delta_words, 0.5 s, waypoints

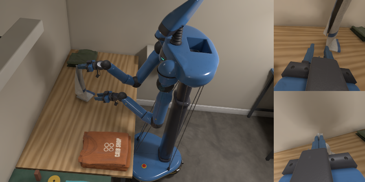R -341 1101 1482, -94 29 17, 17 0 98, 5. L -187 1284 1349, -87 38 31, 34 0 94, 36. Base. Camera 1479, 7 66 75, 100 -10 0

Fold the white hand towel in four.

R left 1 down 11 near 28 tipright 1 open 2 L left 3 down 19 away 10 tipnear 1 tipright 4 B500500500
